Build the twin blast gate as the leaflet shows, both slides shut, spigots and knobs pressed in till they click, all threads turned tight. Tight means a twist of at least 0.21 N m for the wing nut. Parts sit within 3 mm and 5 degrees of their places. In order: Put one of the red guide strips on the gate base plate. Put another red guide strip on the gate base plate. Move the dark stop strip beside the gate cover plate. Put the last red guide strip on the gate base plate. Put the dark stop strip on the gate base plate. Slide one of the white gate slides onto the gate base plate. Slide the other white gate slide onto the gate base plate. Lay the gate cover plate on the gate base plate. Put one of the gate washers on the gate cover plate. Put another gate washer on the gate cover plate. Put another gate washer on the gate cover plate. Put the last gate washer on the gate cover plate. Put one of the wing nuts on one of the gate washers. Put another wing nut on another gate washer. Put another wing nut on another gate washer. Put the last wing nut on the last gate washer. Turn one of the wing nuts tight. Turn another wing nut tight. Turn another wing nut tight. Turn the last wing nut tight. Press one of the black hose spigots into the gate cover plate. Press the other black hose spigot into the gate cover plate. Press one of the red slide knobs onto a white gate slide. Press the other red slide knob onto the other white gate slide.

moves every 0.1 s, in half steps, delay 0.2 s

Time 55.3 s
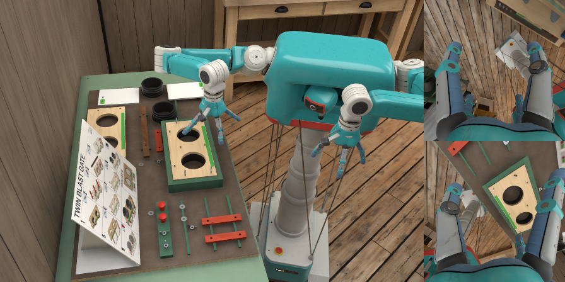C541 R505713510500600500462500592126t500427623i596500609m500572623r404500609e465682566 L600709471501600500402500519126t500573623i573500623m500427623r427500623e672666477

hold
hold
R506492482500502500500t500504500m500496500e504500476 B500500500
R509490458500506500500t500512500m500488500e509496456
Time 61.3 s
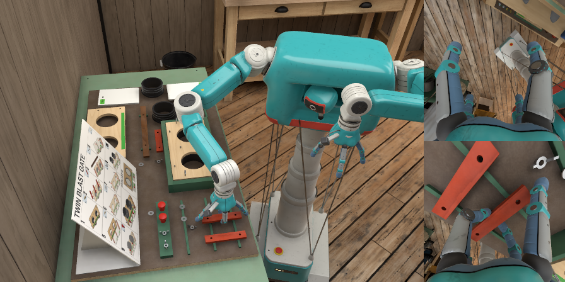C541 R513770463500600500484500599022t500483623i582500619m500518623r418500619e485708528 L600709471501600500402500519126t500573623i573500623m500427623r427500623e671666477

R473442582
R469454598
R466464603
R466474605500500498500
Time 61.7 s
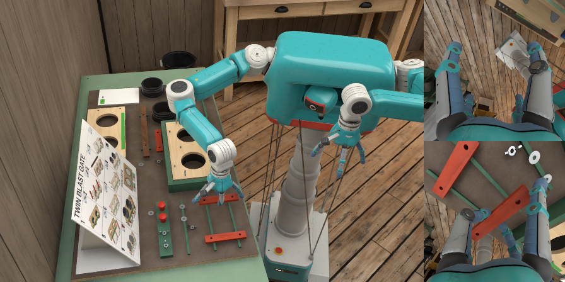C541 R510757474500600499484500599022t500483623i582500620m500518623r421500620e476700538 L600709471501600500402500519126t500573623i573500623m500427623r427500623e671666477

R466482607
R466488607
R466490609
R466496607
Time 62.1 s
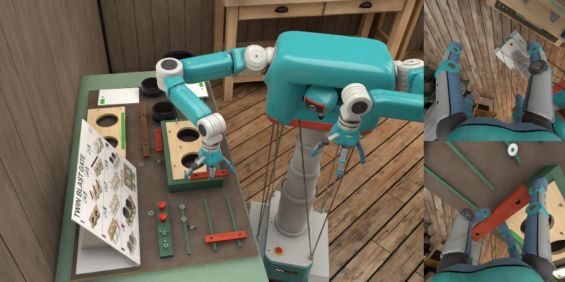C541 R502752496500600499484501599022t500483623i582500620m500518623r421500620e466691559 L600709471501600500402500519126t500573623i573500623m500427623r427500623e671666477

R466500609
R468504606
R468506600
R473510588
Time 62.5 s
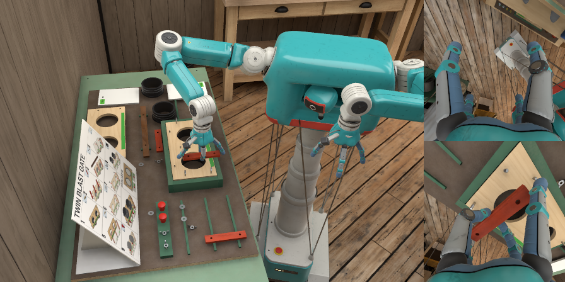C541 R495751519500600499484501599022t500483623i582500620m500518623r421500620e465676582 L600709471501600500402501519126t500573623i573500623m500427623r427500623e671666477

R477514574
R481518558502500500500
R485522544
R492520526
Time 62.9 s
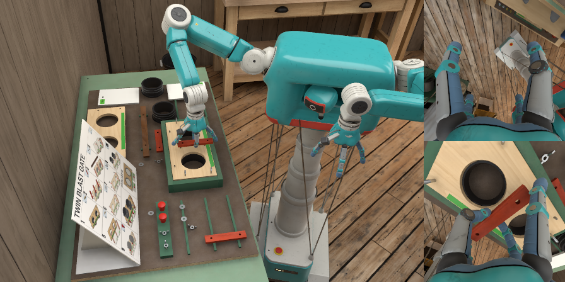C541 R489754538500600499484501599022t500483623i582500620m500518623r421500620e472659595 L600709471501600500402500519126t500573623i573500623m500427623r427500623e671666477

R498516510
R500510502
hold
hold
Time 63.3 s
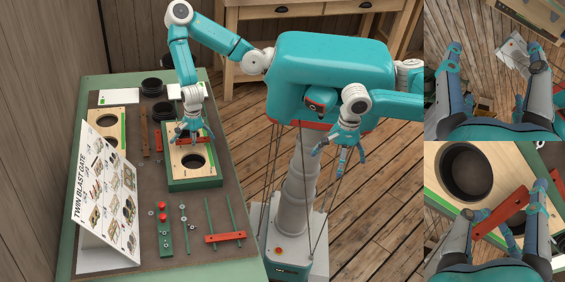C541 R487758544500600500484500599022t500483623i582500620m500518623r421500620e473657596 L600709471501600500402500519126t500573623i573500623m500427623r427500623e671666477

hold
R502498500
R500502498
R500506498500500502500
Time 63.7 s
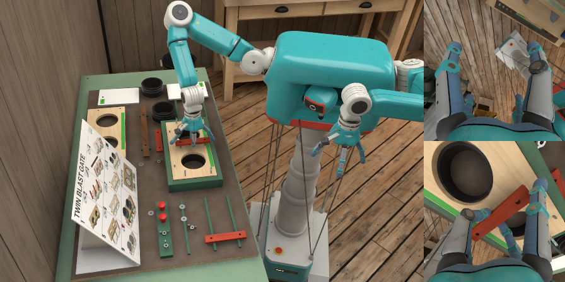C541 R487759544500600500484500599022t500483623i582500620m500518623r421500620e473658596 L600709471501600500402500519126t500573623i573500623m500427623r427500623e671666477

R500508500
R502510502
R500508502
R500508500
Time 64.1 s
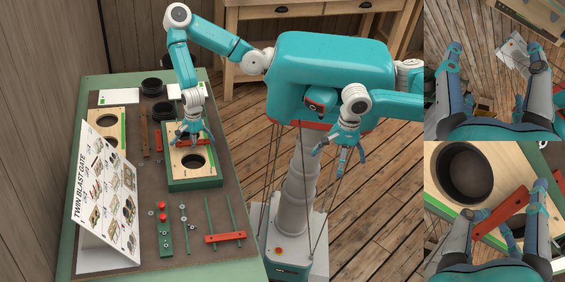C541 R487761543499600500484500599022t500483623i582500620m500518623r421500620e472659595 L600709471501600500402500519126t500573623i573500623m500427623r427500623e671666477

R500508500
R500508502
R500508502
R500498502
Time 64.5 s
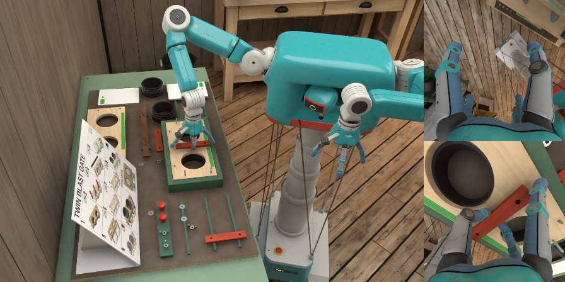C541 R487763543499600500484500599022t500483623i582500620m500518623r421500620e471661594 L600709471501600500402500519126t500573623i573500623m500427623r427500623e671666477

hold
hold
R502498502
hold
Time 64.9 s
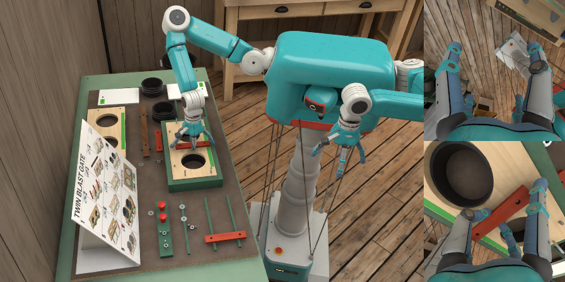C541 R487763543499600500484500599021t500483623i582500620m500518623r421500620e471661594 L600709471501600500402500519126t500573623i573500623m500427623r427500623e671666477

hold
Rt500507497m500490496r501500501
Rt500503499i502500499m500496499r501500500
R502496502t500499500i501500500m500501500r500500499
Rt500498500m500502500r499500500
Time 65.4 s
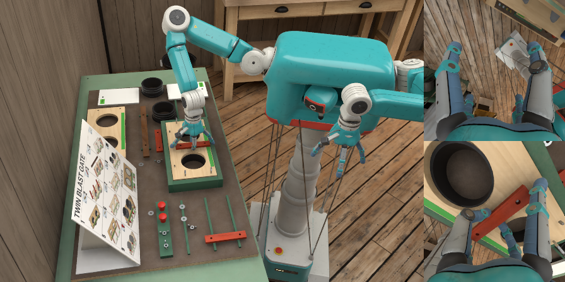C541 R487763543499600500484500599022t500483623i582500620m500518623r422500621e471661594 L600709471501600500402500519126t500573623i573500623m500427623r427500623e671666477

Rt500497500m500503500r499500500
Rt500496500i499500500m500504500
Rt500494500i505500497m500505500r494500496
Ri510500493m500503499r489500493
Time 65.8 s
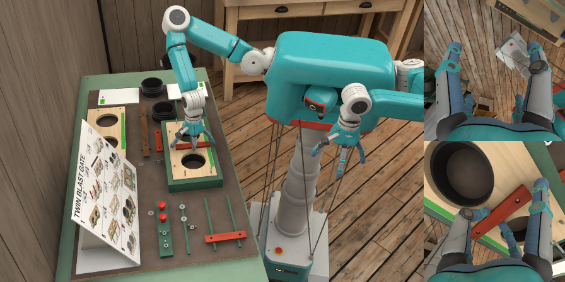C541 R487763544499600500484500599027t500481624i582500619m500521624r421500620e471661594 L600709471501600500402500519126t500573623i573500623m500427623r427500623e671666477

Rt500498499r489500493
Rr490500493
Ri503500497r492500494
Ri503500497r494500495
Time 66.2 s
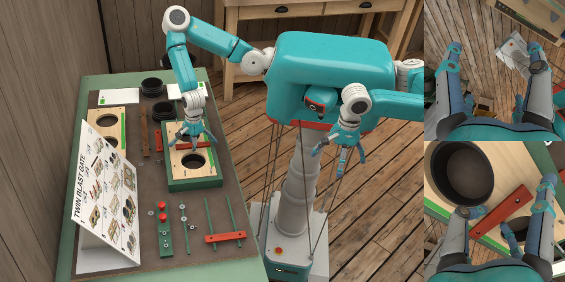C541 R487763544499600500484500599035t500476623i589500614m500524623r411500614e471661594 L600709471501600500402500519126t500573623i573500623m500427623r427500623e671666477

Ri504500497
Rr498500498
hold
Rt500499500i503500497m500501500
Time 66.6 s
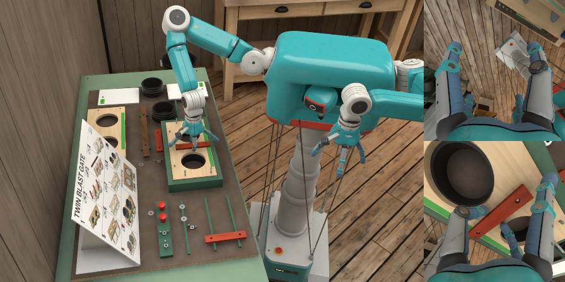C541 R487763543499600500484500599035t500476623i590500614m500524623r405500609e471661594 L600709471501600500402500519126t500573623i573500623m500427623r427500623e671666477

R500484496i503500497
R502468488i503500497
R511464464
R519472436i505500495
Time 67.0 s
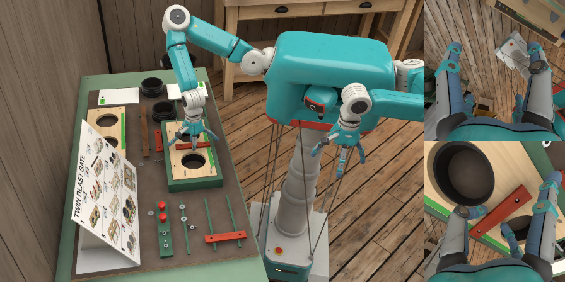C541 R487761543499600500484500599036t500475623i592500612m500525623r404500608e471661594 L600709471501600500402501519126t500573623i573500623m500427623r427500623e671666477

R525482412i503500497
R530488400i503500497
R532490394i503500497
R530492396
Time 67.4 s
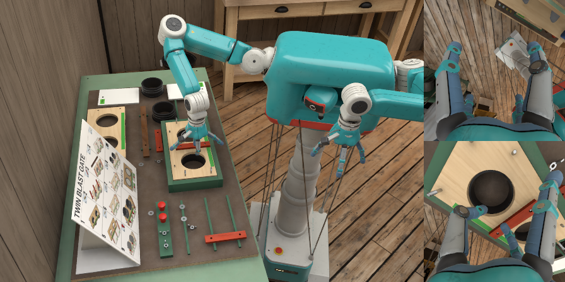C541 R492756528499600500484500599037t500475623i592500612m500525623r404500608e468668589 L600709471501600500402500519126t500573623i573500623m500427623r427500623e671666477

R532494394i503500497
R532496396
R532498396
R532500398e530542398
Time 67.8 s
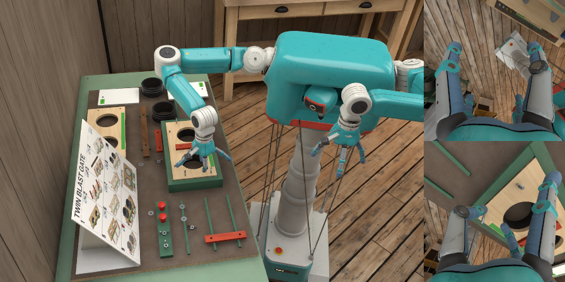C541 R498755505499600500484499599037t500475623i592500612m500525623r404500608e464688570 L600709471501600500402500519126t500573623i573500623m500427623r427500623e671666477

R532502396
R532502396498500500500
R532504398
R532506398
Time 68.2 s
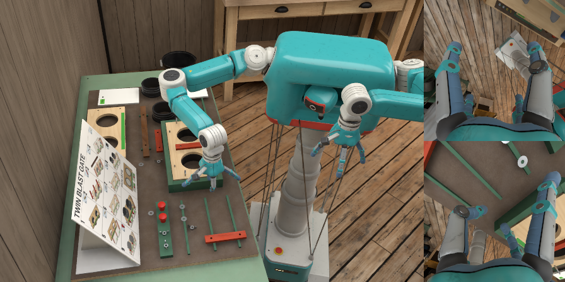C541 R505756483500600501484499599037t500475623i591500613m500525623r404500608e470699549 L600709471501600500402500519126t500573623i573500623m500427623r427500623e671666477

R530510400
R529512404
R525516416
R523518430
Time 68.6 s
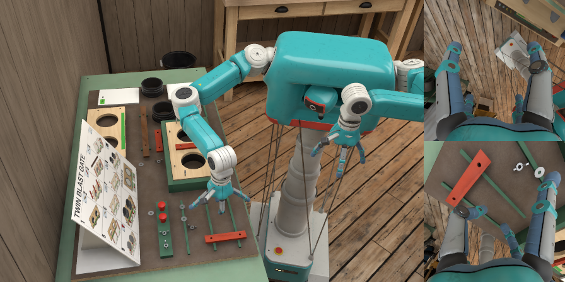C541 R511758461500600501484499599037t500475623i591500613m500525623r404500608e483703529 L600709471501600500402500519126t500573623i573500623m500427623r427500623e671666477

R517522448
R511526464500500500500
R506524480
R504520494
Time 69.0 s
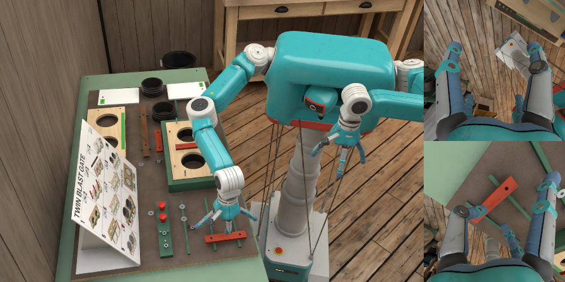C541 R516763447500600500484500599037t500475623i591500613m500525623r404500608e496705517 L600709471501600500402500519126t500573623i573500623m500427623r427500623e671666477

R502512502
hold
R500498502
hold
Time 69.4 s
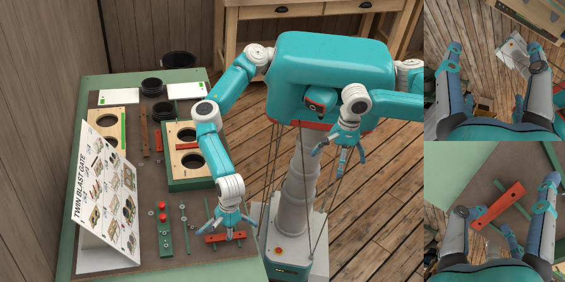C541 R516767445500600501484499599037t500475623i591500613m500525623r404500608e500707514 L600709471501600500402501519126t500573623i573500623m500427623r427500623e671666477

hold
R500502502
R500508502498500500500
R500514502
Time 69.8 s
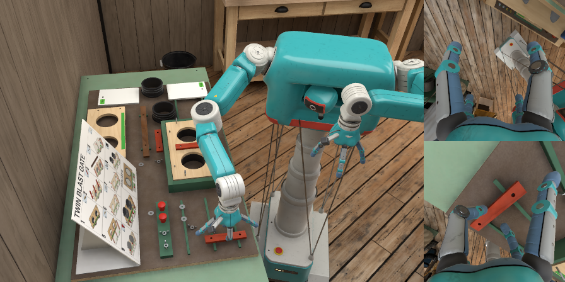C541 R516767445500600500484500599037t500475623i591500613m500525623r404500608e500707515 L600709471501600500402500519126t500573623i573500623m500427623r427500623e671666477

R498518502
R500518502
R502514502
R502510502
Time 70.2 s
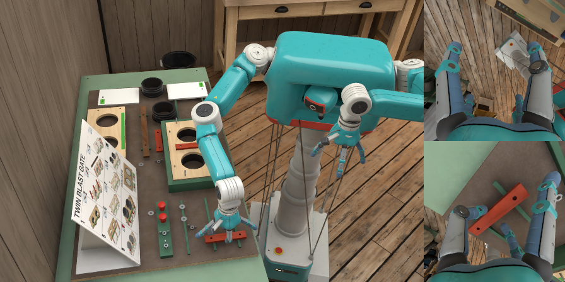C541 R516771445500600500484500599037t500475623i591500613m500525623r404500608e501709515 L600709471501600500402500519126t500573623i573500623m500427623r427500623e671666477

R500508502
R500504502
hold
hold
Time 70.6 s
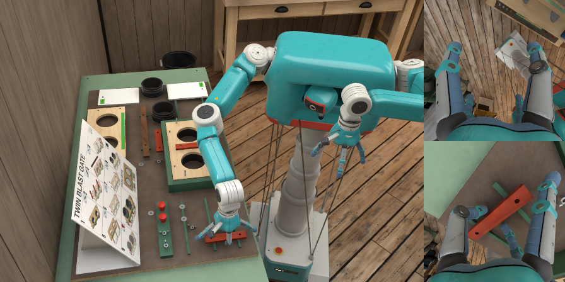C541 R516774445500600500484500599037t500475623i591500613m500525623r404500608e501710515 L600709471501600500402500519126t500573623i573500623m500427623r427500623e671666477

hold
hold
Rt500504500i505500496m500496500
hold
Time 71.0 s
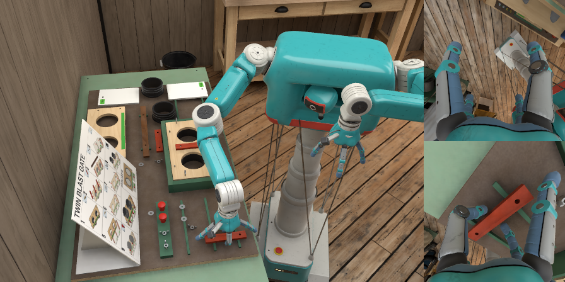C541 R516774445500600500484500599037t500475623i591500613m500525623r404500608e501710515 L600709471501600500402500519126t500573623i573500623m500427623r427500623e671666477

Rt500504500m500496500
Rt500504500m500496500
Rt500504500m500496500
Rt500504500m500496500
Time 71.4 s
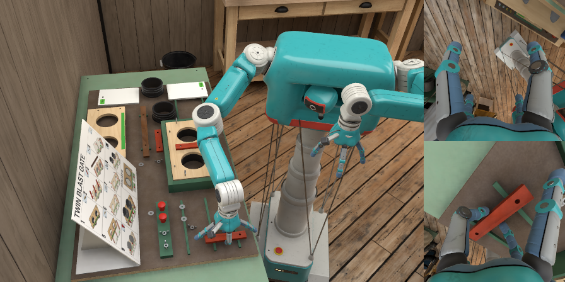C541 R516774445500600500484500599029t500479623i595500609m500521623r404500608e501710515 L600709471501600500402500519126t500573623i573500623m500427623r427500623e671666477

Rt500504500m500495500
Rt500501499m500498499
Rt500504498i499500501m500493497r503500502
Rt500506497i495500504m500491495r505500504
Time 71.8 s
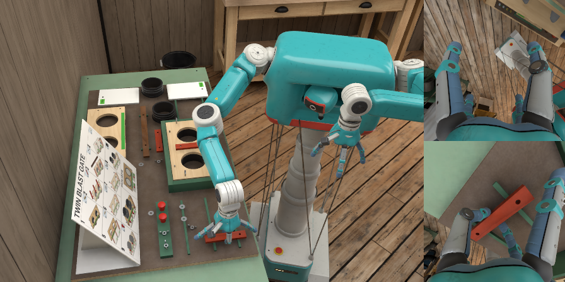C541 R516774445500600500484500599023t500482623i596500609m500519624r404500608e501710515 L600709471501600500402500519126t500573623i573500623m500427623r427500623e671666477

Rt500507497i493500506m500491496r505500504
Rr505500504
Ri495500504r505500504
Ri496500503r506500504
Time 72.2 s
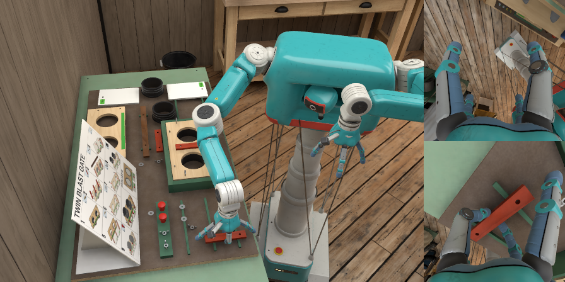C541 R516774445500600500484500599022t500483623i591500613m500518623r408500612e501710515 L600709471501600500402500519126t500573623i573500623m500427623r427500623e671666477

Ri496500502r506500504
R500492502r506500504
R500478502i498500501r505500503
R500462504i495500503r505500503
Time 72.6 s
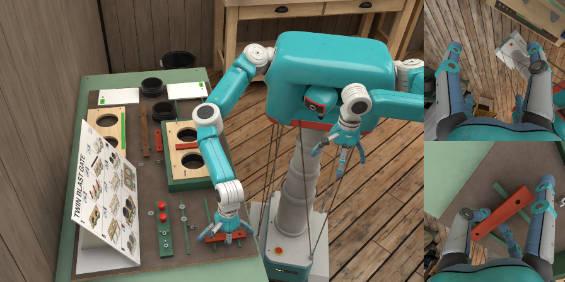C541 R516774445500600500484500599022t500483623i586500617m500518623r415500616e501710515 L600709471501600500402500519126t500573623i573500623m500427623r427500623e671666477

R496446512i494500503r506500503
R490438528
R481436550i496500502
R473442572
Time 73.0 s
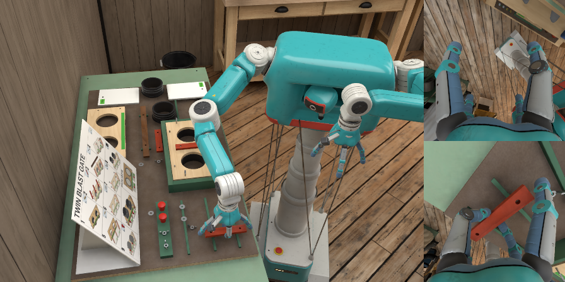C541 R516765446500600499484501599022t500483623i581500619m500518623r421500620e499707516 L600709471501600500402500519126t500573623i573500623m500427623r427500623e671666477

R469456586
R465468593
R465478595
R465484595
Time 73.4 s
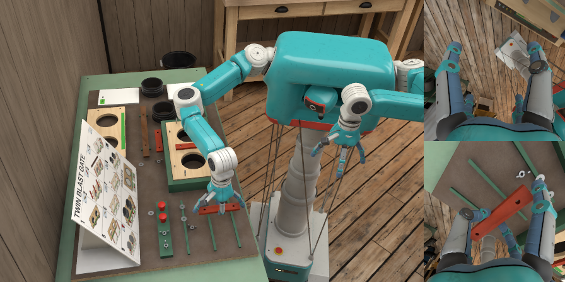C541 R510755462500600499484501599022t500483623i578500621m500518623r423500621e485702527 L600709471501600500402500519126t500573623i573500623m500427623r427500623e671666477

R465488595
R465492597
R469496592
R471498584
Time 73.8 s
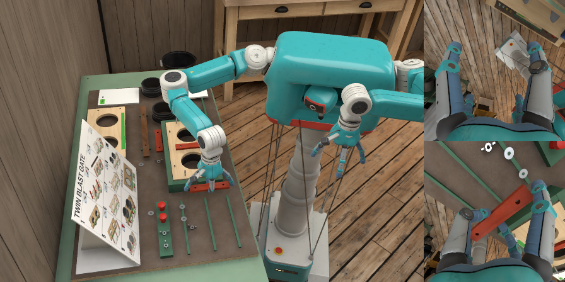C541 R502752482500600499484501599022t500483623i578500621m500518623r423500621e472698545 L600709471501600500402500519126t500573623i573500623m500427623r427500623e671666477

R473498574
R477500564
R481502550
R487504538
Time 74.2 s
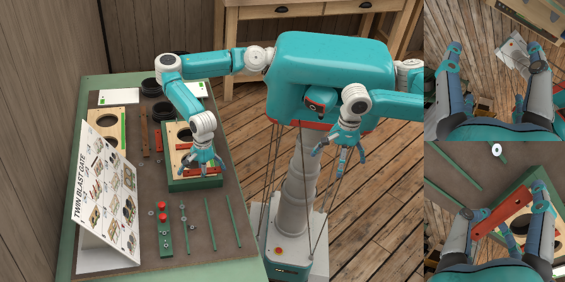C541 R496752499500600500484500599022t500483623i578500621m500518623r423500621e466691562 L600709471501600500402500519126t500573623i573500623m500427623r427500623e671666477

R492508524
R496508512502502498500
hold
R500500502500500500500
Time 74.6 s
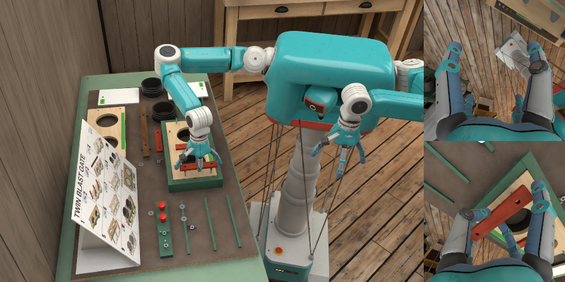C541 R493754506500600500484500599022t500483623i578500621m500518623r423500621e464687570 L600709471501600500402500519126t500573623i573500623m500427623r427500623e671666477

hold
hold
hold
R502500502
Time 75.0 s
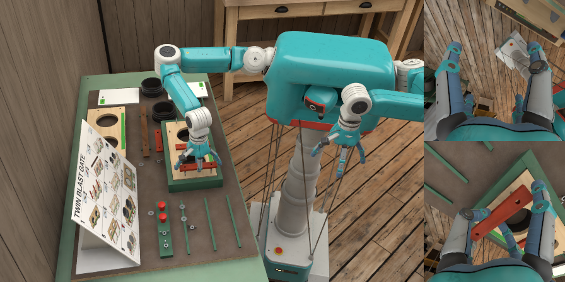C541 R493755506500600500485500599022t500483623i578500621m500518623r423500621e464687571 L600709471501600500402500519126t500573623i573500623m500427623r427500623e671666477

R502502502498498502500
R500504502
R500506502
R500506502
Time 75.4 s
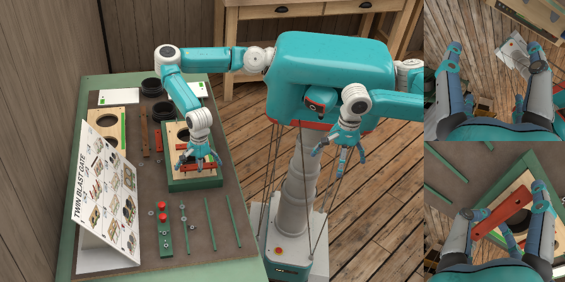C541 R493755506500600500484500599022t500483623i578500621m500518623r423500621e464688571 L600709471501600500402500519126t500573623i573500623m500427623r427500623e671666477

R500506502
R500508502
R500508500
R500508500
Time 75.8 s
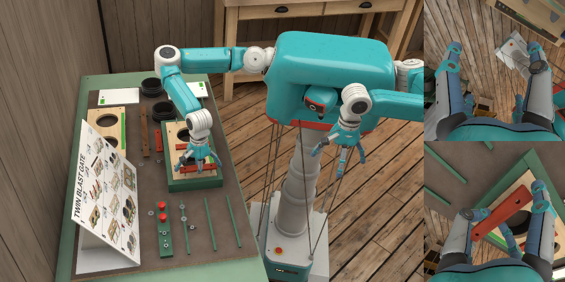C541 R493757506499600499484500599022t500483623i578500621m500518623r423500621e464688571 L600709471501600500402500519126t500573623i573500623m500427623r427500623e671666477

R500508502
R502508502
R502508502
R500510502
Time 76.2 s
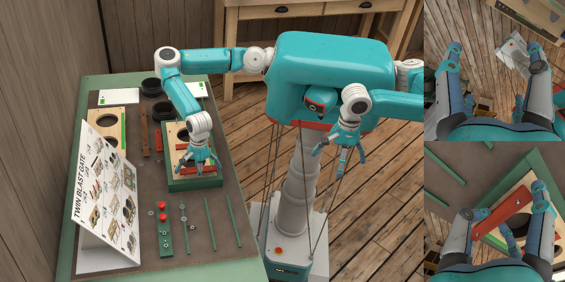C541 R493760506499600499484500599022t500483623i578500621m500518623r423500621e464690570 L600709471501600500402500519126t500573623i573500623m500427623r427500623e671666477

R500510502
R500508502
R500508500
R500508500
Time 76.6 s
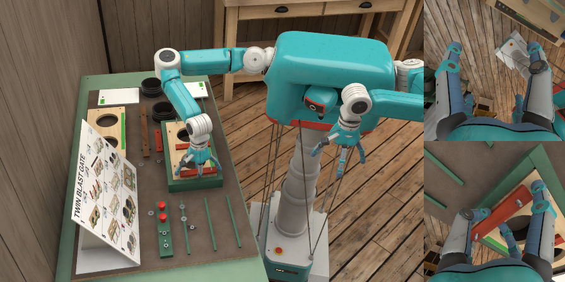C541 R493762506499600500484500599022t500483623i578500621m500518623r423500621e464691570 L600709471501600500402500519126t500573623i573500623m500427623r427500623e671666477

R500506502
R500498502
hold
Ri499500500m500493498
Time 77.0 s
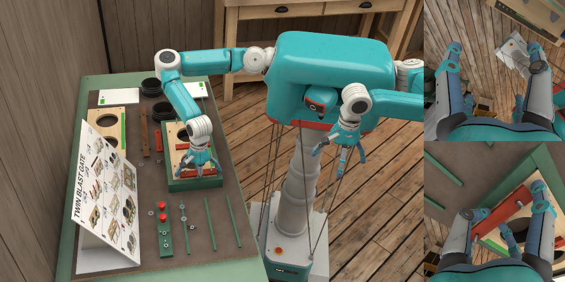C541 R493764506499600499484500599021t500482623i578500621m500517622r423500621e464692570 L600709471500600500402500519126t500573623i573500623m500427623r427500623e671666477

hold
hold
hold
Rt500505498m500494498
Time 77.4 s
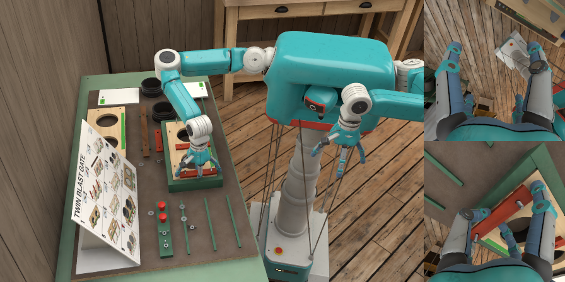C541 R493763506499600499484500599022t500483623i577500621m500518623r423500621e464692570 L600709471501600500402500519126t500573623i573500623m500427623r427500623e671666477

R500498502t500502499m500498499
R500496502t500499500m500501500
Rt500498500m500502500
Rt500497500m500503500
Rt500496500m500504500
Ri502500499r498500499
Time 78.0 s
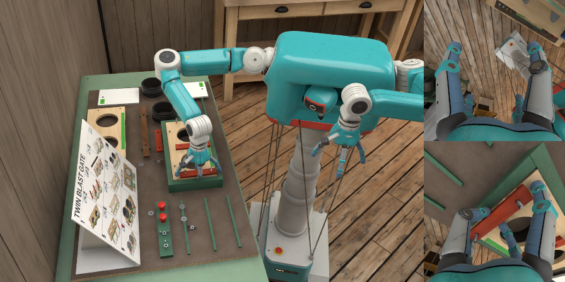C541 R493763506499600500484500599026t500481623i577500621m500519623r423500621e464692570 L600709471501600500402500519126t500573623i573500623m500427623r427500623e671666477

Rt500497500i511500494m500503500r490500495
Ri514500492r486500492
Ri511500493r487500492
Ri509500494r492500494
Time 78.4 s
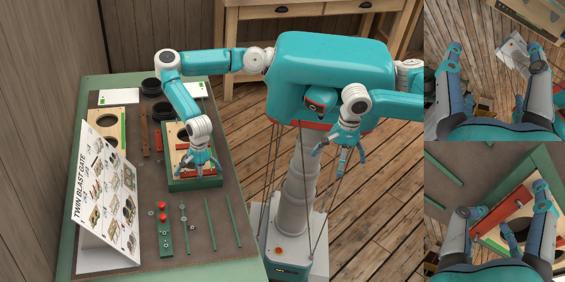C541 R493763506499600499484500599033t500477623i582500618m500523623r417500618e464692570 L600709471501600500402500519126t500573623i573500623m500427623r427500623e671666477

Ri507500495r495500495
Rr497500497
Rr497500497
Ri501500499r494500495
